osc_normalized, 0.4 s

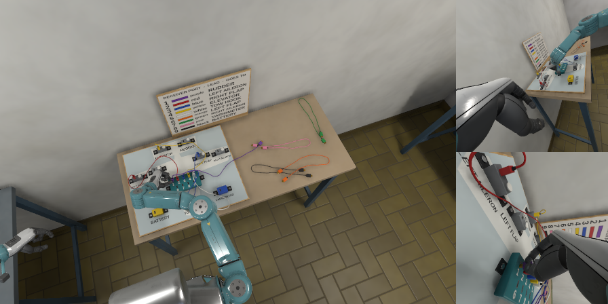R 630 -90 60, -3 -58 -81, 98 -18 9, 0, tips 14 42 122, 19 58 126, 7 45 63. L 470 389 242, -4 -31 -95, -75 63 -17, 15, tips 15 -26 124, 15 -68 125, 7 -44 75. Base. Camera 92 -227 1356, 41 -12 -90, -32 -95 -2

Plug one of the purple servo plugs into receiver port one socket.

[-0.008, -0.002, -0.012, -0.006, -0.160, 0.150, 1.00, 0.002, 0.014, -0.007, 0.007, -0.036, -0.019, 0.000, 0.000, 0.000, 0.000, 0.000, 0.000, 0.000, 0.000, 0.000, 0.68, 0.000, 0.000, 0.000, 0.000, 0.000, 0.000, 0.000, 0.000, 0.000, 0.000, 0.000, 0.000]
